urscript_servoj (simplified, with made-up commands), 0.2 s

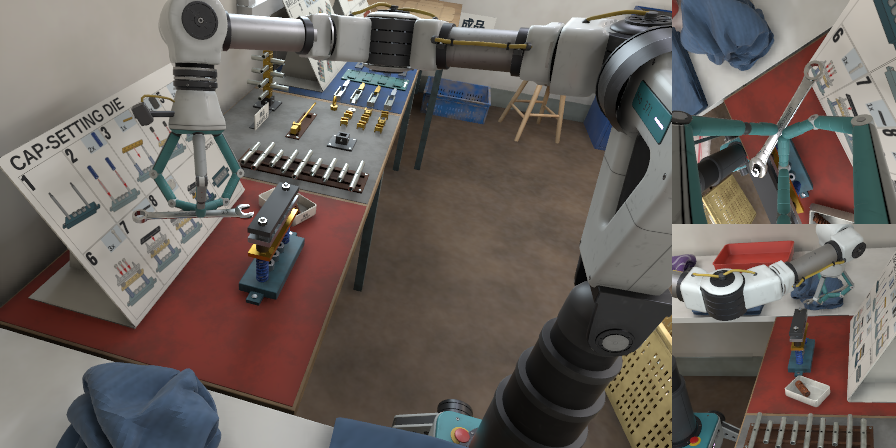R joints 84 18 -75 62 -83 88 -79, 616 66 143, -14 34 -93, 50 -79 -36, 4, tips 0 -16 167, 4 2 166, -4 2 165. Torso joints 312. Base. Camera 313 575 597, 15 -79 -60, -96 -25 9
servoj([1.4715, 0.3144, -1.3171, 1.0839, -1.4552, 1.5341, -1.3712])
rq_move(250)
set_thumb([0.000, -0.016, 0.167])
set_index([0.004, 0.002, 0.166])
set_middle([-0.004, 0.002, 0.165])
set_torso([0.312])
set_base([0.000, 0.000, 0.0000])

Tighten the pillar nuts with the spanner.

servoj([1.4085, 0.3692, -1.2835, 1.0930, -1.4045, 1.4917, -1.2105])
rq_move(245)
set_thumb([0.000, 0.000, 0.157])
set_index([-0.013, -0.007, 0.154])
set_middle([0.013, -0.008, 0.154])
set_base([0.000, 0.000, 0.0004])
